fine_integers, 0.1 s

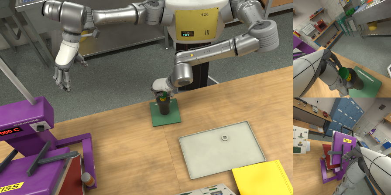R 630 -479 504, 0 0 -100, 87 -50 0, 104, tips 9 -10 133, 25 112 135, 7 113 135, -11 113 131. L 506 -181 177, 0 0 -100, 22 97 0, 23, tips 15 -22 122, 17 -75 124, 7 -48 70, -11 -46 62. Camera 1267 -87 1321, -54 -12 -83, -4 99 -12
62993,-47866,50440,27193,15698,-11,10370,876,-995,13308,2488,11225,13492,651,11269,13534,-1136,11308,13134,50648,-18118,17690,-3512,-31190,6,2337,1501,-2189,12180,1722,-7505,12356,689,-4788,7010,-1101,-4574,6189

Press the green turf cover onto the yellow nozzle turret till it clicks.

62901,-47978,50449,27197,15698,3,10370,877,-993,13308,2491,11222,13493,655,11266,13535,-1140,11305,13136,50665,-18183,17504,-3505,-31101,-68,794,1489,-2730,12107,1750,-6991,12221,690,-4789,7001,-1099,-4577,6182
